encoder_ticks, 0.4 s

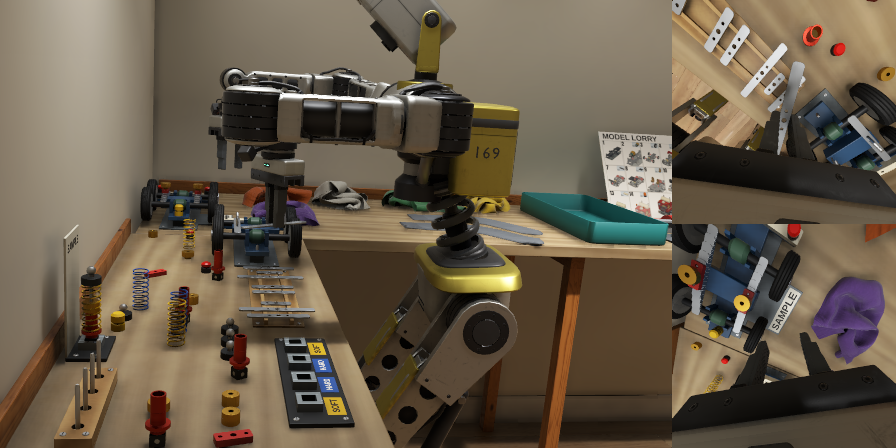R joints 112 74 -111 88 -84 91 -124, 429 -459 150, 0 0 -100, -68 -73 0, 44. L joints 90 16 -91 117 -90 89 -43, 305 -1 108, 0 1 -100, 59 -81 -1, 13. Torso joints 368. Base. Camera 291 1311 384, -8 -98 -21, -100 6 7
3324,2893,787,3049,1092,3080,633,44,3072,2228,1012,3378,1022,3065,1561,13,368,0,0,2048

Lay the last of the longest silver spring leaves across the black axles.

3321,2894,786,3049,1092,3075,633,44,3073,2055,1028,3218,1027,3078,1935,0,371,0,0,2048
